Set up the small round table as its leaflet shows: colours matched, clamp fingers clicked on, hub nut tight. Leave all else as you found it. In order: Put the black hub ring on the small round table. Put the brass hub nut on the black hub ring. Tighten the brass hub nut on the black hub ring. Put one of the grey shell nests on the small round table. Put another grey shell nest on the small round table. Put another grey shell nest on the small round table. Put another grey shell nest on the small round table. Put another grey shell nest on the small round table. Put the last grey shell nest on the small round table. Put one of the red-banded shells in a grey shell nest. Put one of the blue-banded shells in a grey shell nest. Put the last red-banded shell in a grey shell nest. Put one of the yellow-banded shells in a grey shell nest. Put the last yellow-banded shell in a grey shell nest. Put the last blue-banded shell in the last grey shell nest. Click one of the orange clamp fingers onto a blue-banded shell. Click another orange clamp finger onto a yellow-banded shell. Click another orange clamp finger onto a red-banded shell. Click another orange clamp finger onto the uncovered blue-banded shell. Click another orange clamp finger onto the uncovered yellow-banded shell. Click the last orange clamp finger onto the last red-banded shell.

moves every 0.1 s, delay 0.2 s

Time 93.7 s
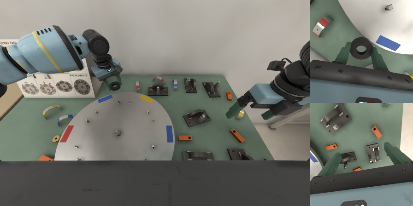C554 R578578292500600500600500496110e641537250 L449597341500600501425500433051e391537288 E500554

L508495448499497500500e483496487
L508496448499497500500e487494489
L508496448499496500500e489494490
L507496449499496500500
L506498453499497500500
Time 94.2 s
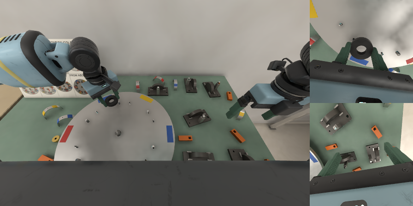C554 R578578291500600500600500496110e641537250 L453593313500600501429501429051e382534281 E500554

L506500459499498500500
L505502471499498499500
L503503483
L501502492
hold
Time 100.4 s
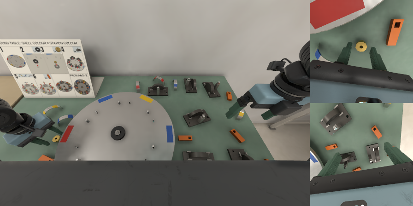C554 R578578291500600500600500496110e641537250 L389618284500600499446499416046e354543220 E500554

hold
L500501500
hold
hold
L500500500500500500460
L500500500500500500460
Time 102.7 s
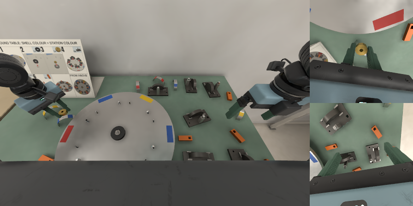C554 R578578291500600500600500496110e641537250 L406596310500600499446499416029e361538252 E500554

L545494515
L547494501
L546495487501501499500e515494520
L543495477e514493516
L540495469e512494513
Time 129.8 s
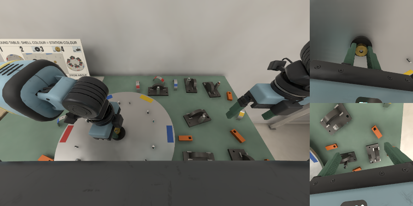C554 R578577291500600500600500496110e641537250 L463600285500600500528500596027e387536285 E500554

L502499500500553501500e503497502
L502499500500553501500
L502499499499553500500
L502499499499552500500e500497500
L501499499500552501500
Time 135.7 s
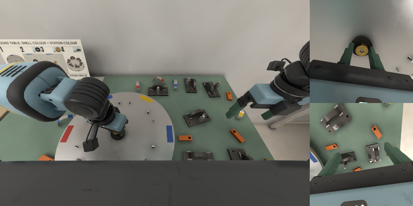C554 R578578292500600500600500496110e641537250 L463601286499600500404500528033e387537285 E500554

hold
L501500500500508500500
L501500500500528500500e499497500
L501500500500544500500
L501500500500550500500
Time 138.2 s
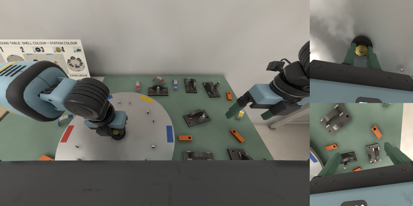C554 R578578292500600500600500496110e641537250 L463601286500600500600500490027e387536285 E500554

L501499501500517500500
L501499500500513500500
L500500499500495500500
hold
hold
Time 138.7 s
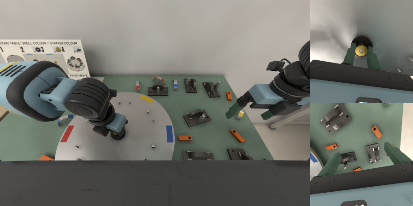C554 R578578292500600500600500496110e641537250 L463601286500600500597500474028e387536285 E500554

hold
hold
L500500500500503500500
L500500500500506500500
L500500500500506500500
hold
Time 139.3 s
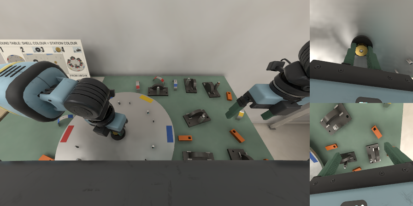C554 R578578292500600500600500496110e641537250 L463601286500600500597500474027e387537285 E500554

hold
R503500506500501500460 L500500500500503500513
R506501514500502500460 L500499500
R511502525500503500460 L500495500
R515502536500504500460 L500489500
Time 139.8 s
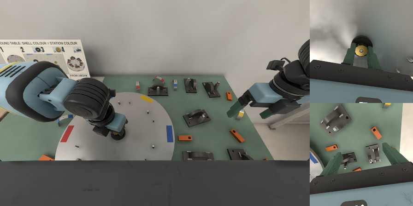C554 R579578294500600500600500495087e641538250 L463601286500600500596500471040e387537285 E500554

R518503543500504500460 L497483500500497500500
R519503546500505499468 L493479501500491500500
R520503547501505499500 L488480502500483500500e489487489
R521503548501505500500e489498520 L482483503500476500500e485489484
R521503548501506500500e487496521 L477488503500470500500e480493480
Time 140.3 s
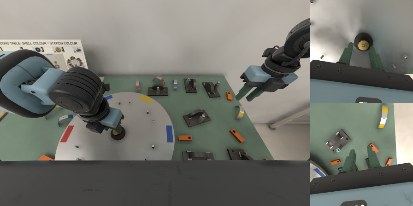C554 R588580317500600500599500486027e637539259 L460592286500600501599500484040e384531282 E500554

R520501548501506499500 L475490503500466500500
R520503547501505499500 L474492503499465500500
R520503547501505499500 L474492504500466500500
R519502545501505499500 L474492504500466500500
R516502539501505499500 L474491503500465500500
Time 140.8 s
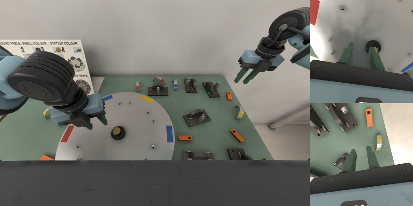C554 R599582343500600500597500476027e628539272 L446587288500600500589500545040e372530270 E500554

R512501529 L474491503500465500500e484499476
R508500519501502500500 L474491503500465500500e486498475
R505500510 L474491503500465500500
L475492503500466500500
L476492503500468500500
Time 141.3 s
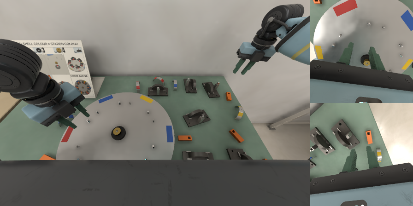C554 R605583357499600500596500470027e619538282 L432582290500600500542500591040e363531256 E500554

L478493503500471500500
L484495503500479500500
L490496502500487501500
L495498501500493501500
hold
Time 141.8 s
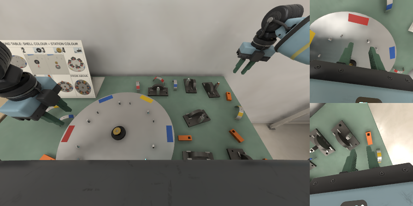C554 R605583357500600500596500471027e619538282 L422579291500600500497500600040e360533248 E500554

hold
B500500501
B498500510
B495500527
B492500545
B489500556
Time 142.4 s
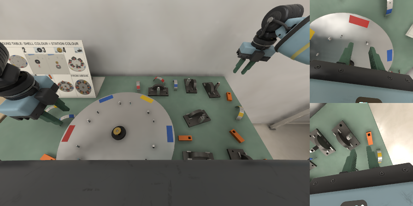C554 R605583357500600500596500471027e618538283 L422579291500600500495500600040e359533245 E500554

B488500560
B489499558
B492499548
B495500532
B498500513
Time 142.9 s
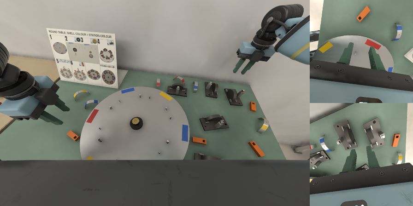C554 R605583357500600500596500471027e618538283 L422579291500600500495500600040e359533246 E500554

hold
R500500500500500500500
R500500500
hold
hold
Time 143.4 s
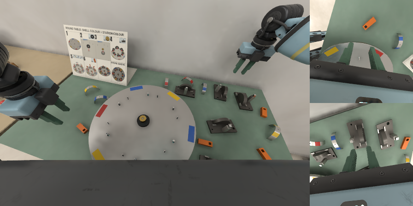C554 R605583357500600500596500471027e619538282 L422579291500600500495500600040e359533248 E500554

R500508500
R500517499
R499529499
R499534499
R499531499
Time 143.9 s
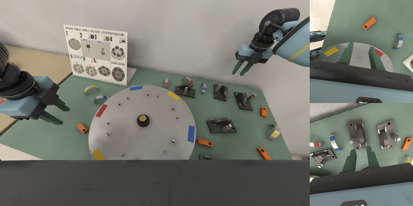C554 R605588357500600500596500470027e619541281 L422579291500600500495500600040e360533248 E500554

R499521500
R499510500
R500503500
hold
hold
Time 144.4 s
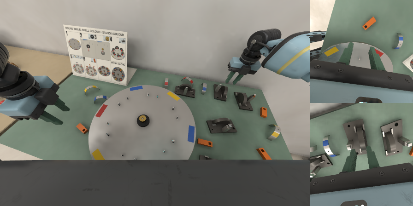C554 R604600357500600500596500470027e620546281 L422579291500600500495500600040e360533248 E500554

R501503500
R501507500
R502513500500501500500
R502517500
R501521500
R500522501
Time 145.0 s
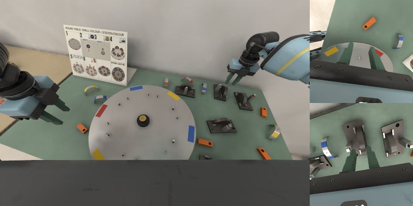C554 R605604357500600500595500470027e619548281 L422579291500600500495500600040e360533248 E500554

R500522500
R500519500
R500514500
R500509500
hold
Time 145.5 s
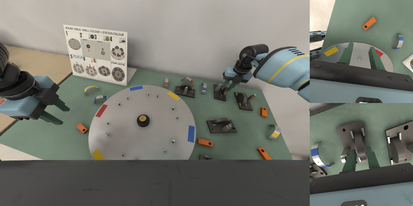C554 R605615357500600500595500469027e618552281 L422579291500600500495500600040e360533248 E500554

hold
hold
R500500500500500500474
hold
hold
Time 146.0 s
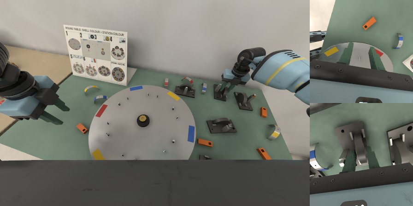C554 R605617357500600500595500470025e618553281 L422579291500600500495500600040e360533248 E500554

hold
R500498499
R499493499
R495485496
R489478491
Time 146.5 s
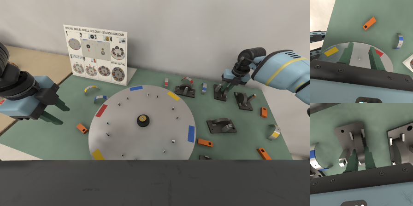C554 R605616357500600500595500470016e619552281 L422579291500600500495500600040e359533248 E500554

R482473484
R474472478
R468474473
R465478470499499501500
R464483468
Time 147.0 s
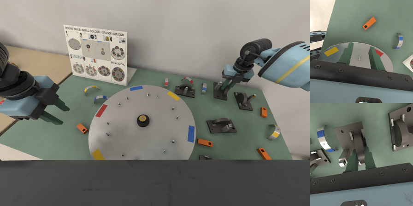C554 R594603347501600501595500470016e624548276 L422579291500600500495500600040e360533248 E500554

R462486467e506493494
R461488466
R461489466500499501500
R462490467
R462490466
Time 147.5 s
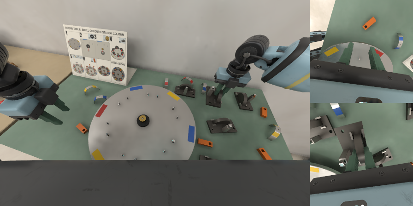C554 R574595329500600500596500471016e627545273 L422579291500600500495500600040e360533248 E500554

R461491466
R460492466499499500500
R460493466e487496514
R461494466500499501500e485495515
R461495466
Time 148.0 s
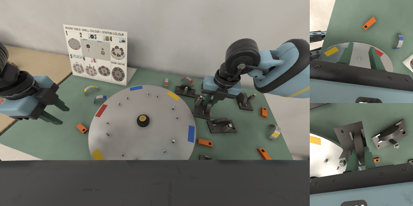C554 R553592310501600500596499472016e623544278 L422579291500600500495500600040e360533248 E500554

R462496465
R463496468500499500500
R467500471
R474501477
R483502485
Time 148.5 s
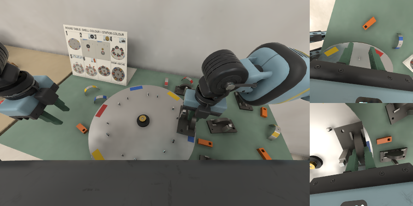C554 R533590293501600500596499474016e610543289 L422579291500600500495500600040e360533248 E500554

R492502492
R497500497
hold
hold
hold
R501500500
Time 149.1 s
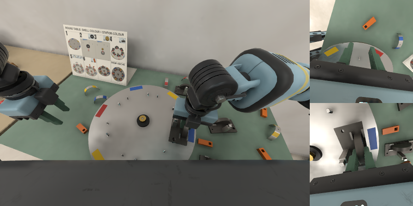C554 R529591288500600500596500474016e605544291 L422579291500600500495500600040e360533248 E500554

R502502501
R502504501500500501500
R501504500
R501504500
R501504500
R500504500
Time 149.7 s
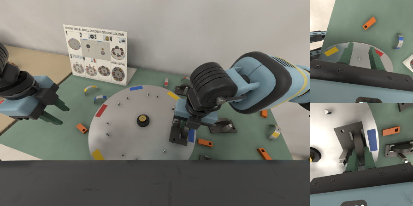C554 R529593289500600500596500473016e607546291 L422579291500600500495500600040e360533248 E500554

R500504500
R500504500
R500504500e501499499
R500504500
R500504500
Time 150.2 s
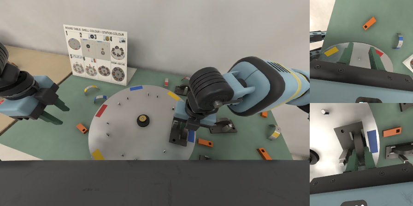C554 R529597289500600500596500473016e607547290 L422579291500600500495500600040e360533248 E500554

R500505500
R500504500
R500503500
hold
hold
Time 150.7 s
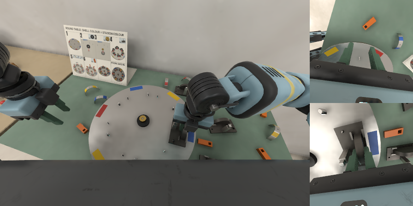C554 R529599289500600500596500473016e607548290 L422579291500600500495500600040e360533248 E500554

R500499500
hold
hold
hold
R500500500500500500511
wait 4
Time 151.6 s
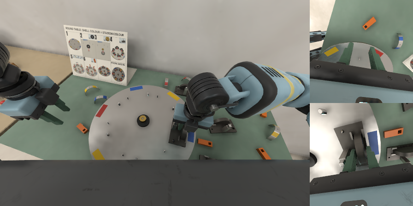C554 R529599289500600500596500473027e607548290 L422579291500600500495500600040e360533248 E500554

R500497500
R500493500
R500484500
R500475500
R505473501500504500500
R512477503500508500500
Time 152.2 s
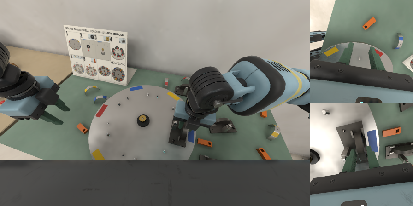C554 R530592289500600500596501474027e607545291 L422579291500600500495500600040e360533248 E500554

R523487507500515500500
R532497511500522500500
R540506513500527500500
R545512514500530500500e536503466
R546515514500531500500
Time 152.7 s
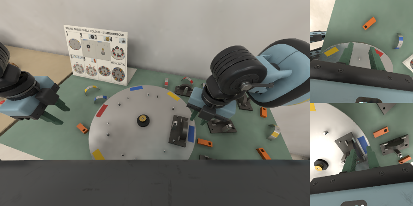C554 R543587293499600500583501444027e619542281 L422579291500600500495500600040e360533248 E500554

R546515515500531500500
R546516515500531500500
R546516515500531500500
R543514514500529500500
R539513512500526499500
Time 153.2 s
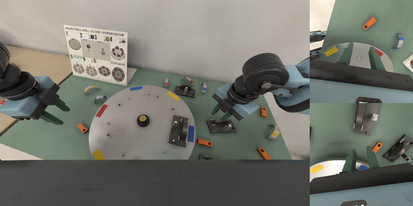C554 R569596301499600500537500407027e635545262 L422579291500600500495500600040e360533248 E500554

R529510509500520499500
R520506506500513500500
R510503504500507500500
hold
R500500500
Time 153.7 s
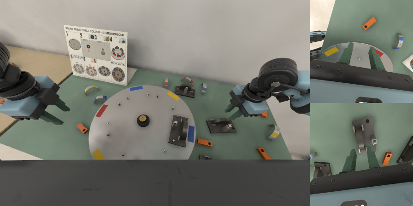C554 R583600306499600500505500400027e640546253 L422579292500600500495500600040e360533248 E500554

hold
R500500500
R500502500
R499506500
R499511500
R500516499
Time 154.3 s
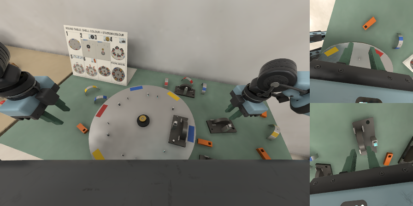C554 R583602306499600500504500400027e640547253 L422579292500600500495500600040e360533248 E500554

R500520499e500502500
R500522500501500499500
R500521501
R500520499
R500514499
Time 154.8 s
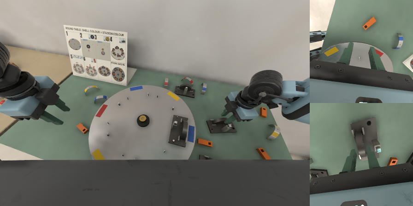C554 R583612306500600500504500400027e639549254 L422579291500600500495500600040e360533248 E500554

R500509500
R499505500
hold
hold
R501500500500500500473
